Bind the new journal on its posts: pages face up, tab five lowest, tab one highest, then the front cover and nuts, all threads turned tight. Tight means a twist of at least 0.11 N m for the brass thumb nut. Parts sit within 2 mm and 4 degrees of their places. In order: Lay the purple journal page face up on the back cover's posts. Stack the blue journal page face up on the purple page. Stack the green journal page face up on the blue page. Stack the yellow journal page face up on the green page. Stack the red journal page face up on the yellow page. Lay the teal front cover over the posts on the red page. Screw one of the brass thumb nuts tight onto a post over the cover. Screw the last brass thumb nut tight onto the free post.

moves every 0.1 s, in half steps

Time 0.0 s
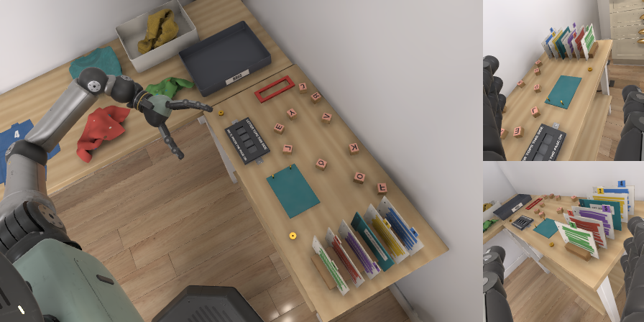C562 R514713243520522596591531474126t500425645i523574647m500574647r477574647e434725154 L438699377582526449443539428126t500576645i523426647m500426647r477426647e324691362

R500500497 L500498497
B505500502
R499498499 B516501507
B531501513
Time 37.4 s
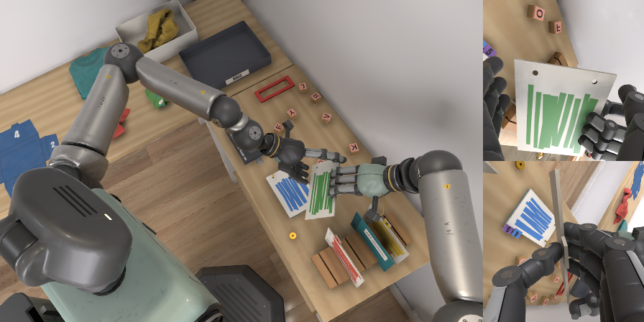C562 R529715334428567519434426510000t500492644i523507646m500506646r477506646e558644247 L524720352576564487563423490123t500571645i523430646m500430646r477431647e406655401

L506506498
L502502499
L499500498
hold
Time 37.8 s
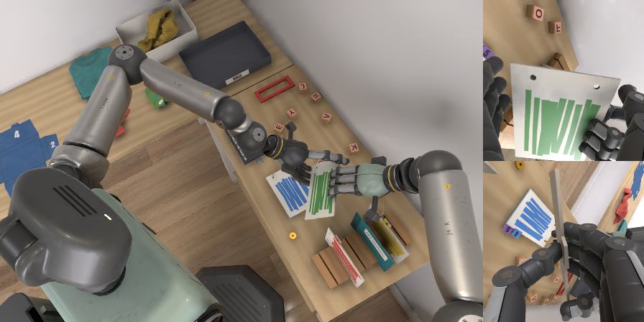C562 R529715334428567519434426510000t500492644i523507646m500506646r477506646e558644247 L525721352576564488563423490123t500571645i523430646m500430646r477431647e408656400

Lt500498500i500503501m500503501r500502500
Lt500495500i500506501m500506501r500505500
Lm500506500r500505500
Lt500496500i500505500r500505500
Lt500497500i500504500m500504500r500505500
Li500504500m500505500r500505500
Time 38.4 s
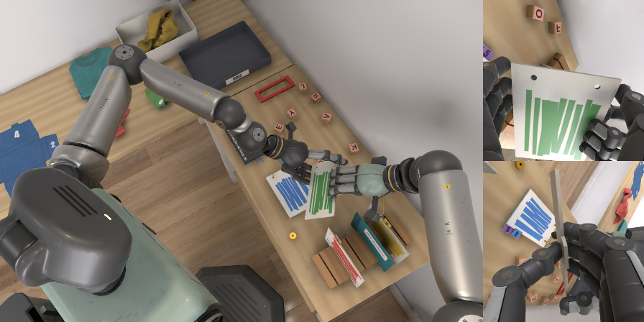C562 R529715334428567519434426510000t500492644i523507646m500506646r477506646e558644247 L525721352576564488563423490110t500566645i523438647m500438647r477438646e408656400

Lt500497500i500504500m500505500r500499500
Lt500502500i500504500m500505500r500499500
Li500504500m500499500
Li500504500
Li500505500
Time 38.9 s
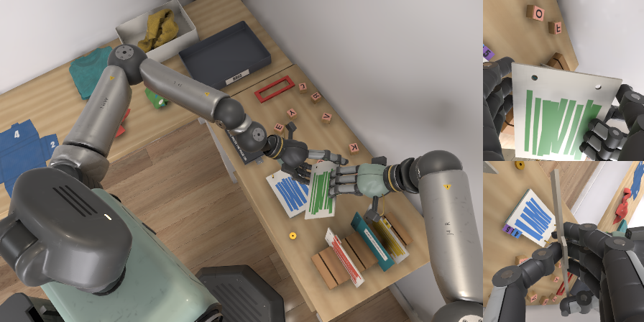C562 R529715334428566519434426509000t500492644i523507646m500506646r477507646e558644247 L525721352576564488563423490111t500567645i523442647m500439646r477437646e408656400

Lt500494500i500501500m500503500r500503500
Lt500488502i500503501m500506501r500506502
Lt500484502i500506501m500509501r500508502
Lt500485502i500509501r500508502
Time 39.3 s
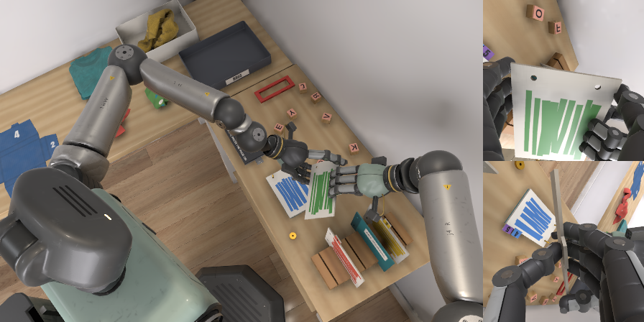C562 R529715334428566519434425509000t500492644i523506646m500506646r477507646e558644247 L525721352576564488563423490105t500563646i523443647m500441647r477438647e408656400

Lm500509501r500508501
Li500509501
Lr500508501
hold
Rt500516491i500490495m500489494r500491496
Rt500506498i500496499m500496499r500497499
Rt500499500i500501500m500501500r500501500
hold
Ri500501500m500501500r500501500
Rt500500499
Rt500497500i500503500m500503500r500503500
Rt500493500i500508500m500508500r500507500
Rt500491500i500507500
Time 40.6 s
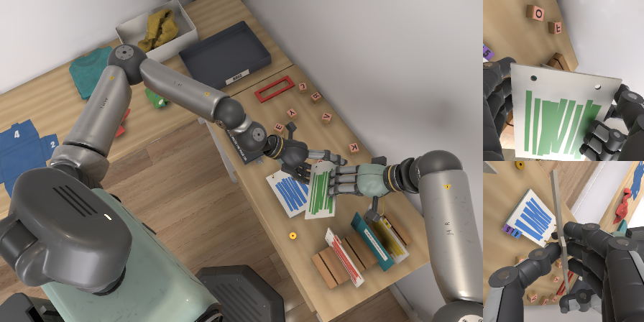C562 R529715334428567519434426510006t500487644i523511647m500511647r477511646e558644247 L525721352576564488563423490105t500564646i523443647m500441647r477439647e408656400

Rt500494500m500505500
Rt500498501
hold
R499498498
R505492496
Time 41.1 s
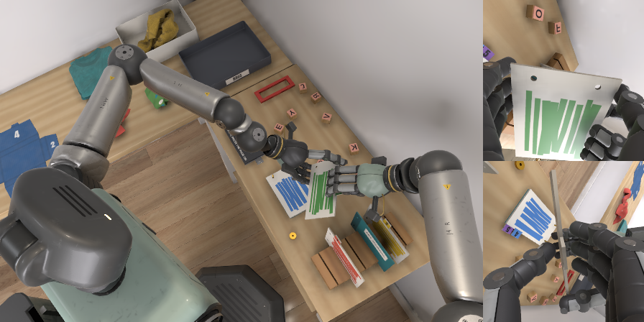C562 R529715334428566519434426510016t500482645i523516647m500516647r477516646e558644247 L525721352576564488563423490105t500564645i523443647m500441647r477439647e408656400

R513486494502500499500 L497500500
R523484490501496494500 L494504502500496503500
R530488484500492490500 L488510504499492508500
R530502484501486482500 L481520508496488518500
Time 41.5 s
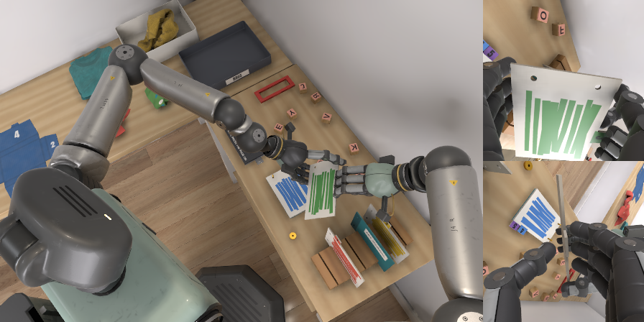C562 R535712332430569517431428507016t500483645i523516647m500516647r477516646e557639248 L524722352574566489565425492105t500564645i523443647m500441647r477439647e408655400

R529520479501482476500 L474528513494482525500
R528528478502480473500 L471532515494478528500
R527530476500478472500 L470536514495478529500e538482487
R527530476500478472500 L468536515495478529500e536484487
